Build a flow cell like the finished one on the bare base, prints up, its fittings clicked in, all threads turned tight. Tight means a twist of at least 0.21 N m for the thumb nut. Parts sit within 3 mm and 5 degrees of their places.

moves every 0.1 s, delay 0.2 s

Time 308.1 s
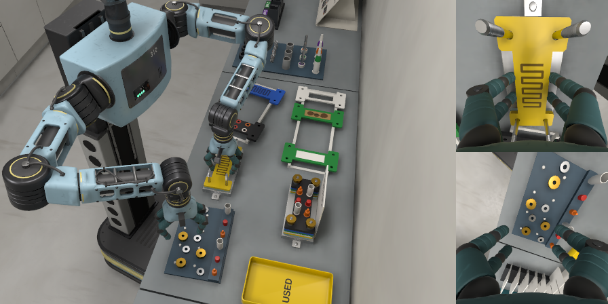C549 R474746401500600500598500520067t519458627i519542627m481541627r481459627e399679388 L501771475500600499403500523048t519532631i519468631m481468631r481532631e528690542

L500497502t500510500i500490500m500491500r500510500
L500486502500497500500t500507500i500492500r500508500
L501472503500494500500i500495500m500495500r500505500
L506458507500488500500i500499500
L512452513500483500500
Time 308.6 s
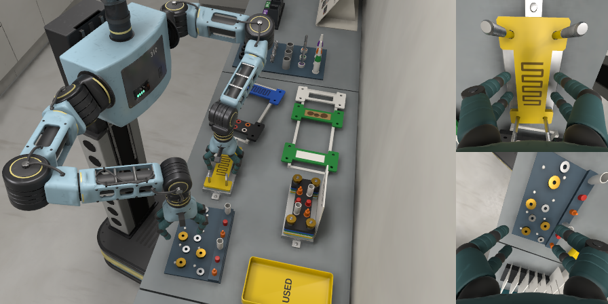C549 R474746401500600500598500520067t519458627i519542627m481541627r481459627e399679388 L501769475500600499402500521066t519541631i519459631m481459631r481541631e528690542

L522458523500479500500e504477532
L531468532500478500500
L541482540501478500500
L546492545501479500500
L549500548501480500500
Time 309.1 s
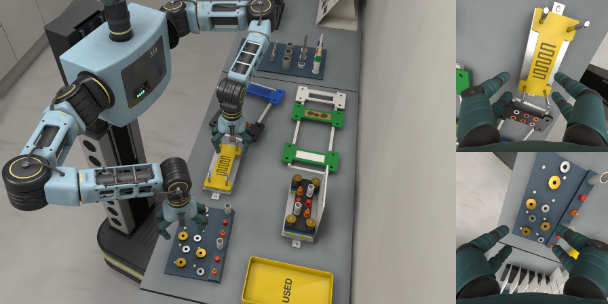C549 R474746401500600500598500520067t519458627i519542627m481541627r481459627e399679388 L509752482501600499400501496067t519542631i519458631m481458631r481542631e530681553

L550502549501480500500
L550503549500480500500
L550504549500480500500e489504544
L550504549500480500500e487502542
L550503549501480500500
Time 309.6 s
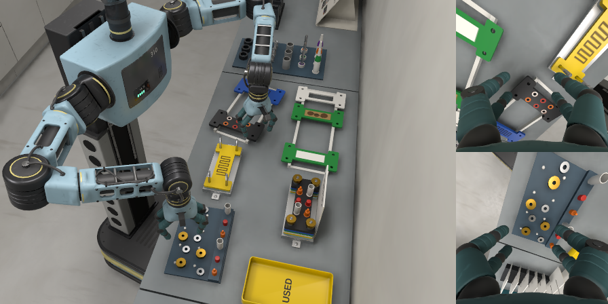C549 R474746401500600500598500520067t519458627i519542627m481541627r481459627e399679388 L529752502500600499406500467067t519542631i519458631m481458631r481542631e529682576

L550503549501480500500
L550503549501480499500
L550504549501480499500
L550504549501480499500
L550504548501480500500
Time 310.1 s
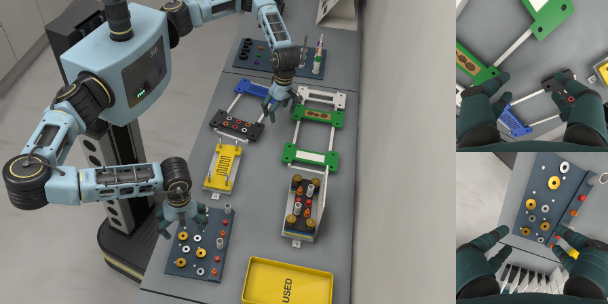C549 R474746401500600500598500520067t519458627i519542627m481541627r481459627e399679388 L551753522500600499419499441067t519542631i519458631m481458631r481542631e523683591

L550503548501481499500
L550503548501481499500
L550503548501481499500e501501498
L550503548500480499500e505501493
L549503547500480499500e508502488
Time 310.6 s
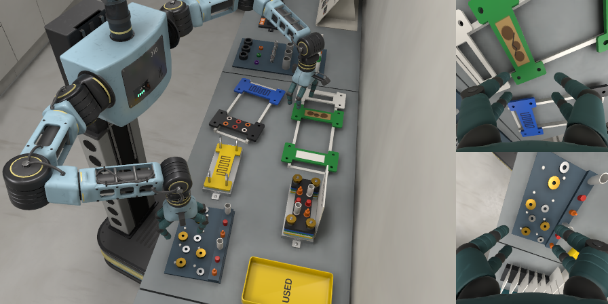C549 R474746401500600500598500520067t519458627i519542627m481541627r481459627e399679389 L572755542499600500439499420067t519542631i519458631m481458631r481542631e520686597

L546505544501481499500e510503483
L540508539501482499500
L529514528501485499500
L518520517501487499500
L508523507501491499500
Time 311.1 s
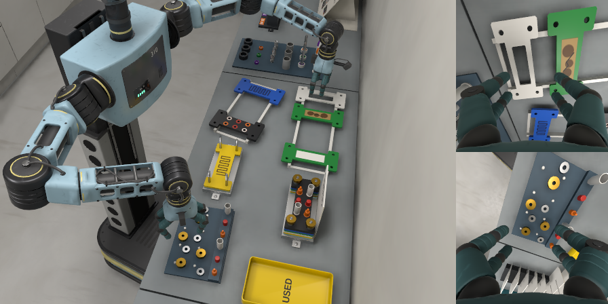C549 R474746401500600500598500520067t519458627i519542627m481541627r481459627e399679389 L591757561499600499464499407067t519542631i519458631m481458631r481542631e522687593

L503521502501494499500
L500513500
L499506500500499499500
hold
hold
